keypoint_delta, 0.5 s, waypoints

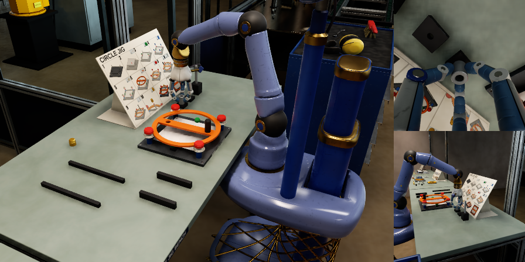R -62 705 1398, 0 100 0, -9 0 -100, 20, tips 0 -18 146, 16 9 147, -15 9 146. Base. Camera 747, 0 53 85, 100 0 0

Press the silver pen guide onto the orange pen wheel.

R498478490499499486501500515t500513494i484491491m516490491 B500500500
